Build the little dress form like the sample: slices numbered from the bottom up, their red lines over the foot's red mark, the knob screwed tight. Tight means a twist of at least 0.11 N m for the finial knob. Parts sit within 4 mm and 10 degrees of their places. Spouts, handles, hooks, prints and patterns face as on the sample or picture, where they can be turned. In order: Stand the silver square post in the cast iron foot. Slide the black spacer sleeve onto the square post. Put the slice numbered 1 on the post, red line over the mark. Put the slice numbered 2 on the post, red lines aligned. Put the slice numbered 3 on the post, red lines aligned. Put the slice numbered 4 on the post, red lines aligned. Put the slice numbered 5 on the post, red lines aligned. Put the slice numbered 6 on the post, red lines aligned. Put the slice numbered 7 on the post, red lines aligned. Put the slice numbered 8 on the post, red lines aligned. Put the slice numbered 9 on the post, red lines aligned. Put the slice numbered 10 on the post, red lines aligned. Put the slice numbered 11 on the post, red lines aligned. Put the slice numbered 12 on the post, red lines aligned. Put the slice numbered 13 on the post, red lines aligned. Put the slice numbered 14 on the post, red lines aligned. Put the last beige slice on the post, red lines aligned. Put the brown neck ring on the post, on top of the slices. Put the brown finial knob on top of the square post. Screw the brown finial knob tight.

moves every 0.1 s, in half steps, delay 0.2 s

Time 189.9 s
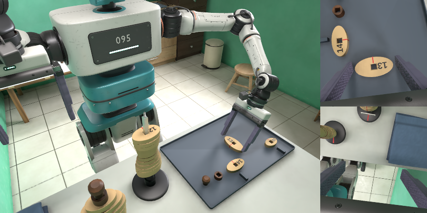C537 R433585336500600500416500445128e360523351 L573666398465591478446500584098e586569479

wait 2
L500500500500500500460
L500500500500500500460
L500500500500500500460
L500498500500500500460
L500496500500500500490
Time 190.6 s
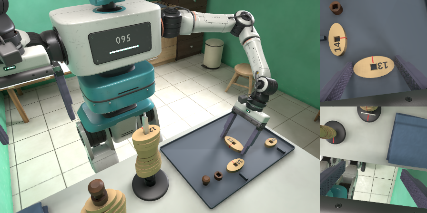C537 R433585336500600500416500445128e360523351 L573669398465591478446500584094e586570478

L500484500500500500490
L497468499500502500490
L486444493500508500500
L470428486500516500500
L452426479500526500500
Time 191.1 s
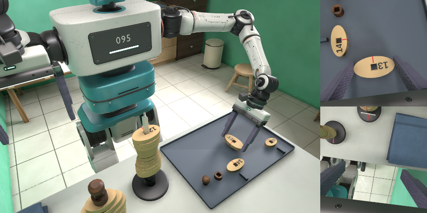C537 R433585336500600500416500445128e360523351 L573664398465591479447500585091e586569480

L439430474500534500500
L436432471500536500500
L435432469501536502500e509482444
L434434471501536502500e509478438
L436434471500536500500e503476436
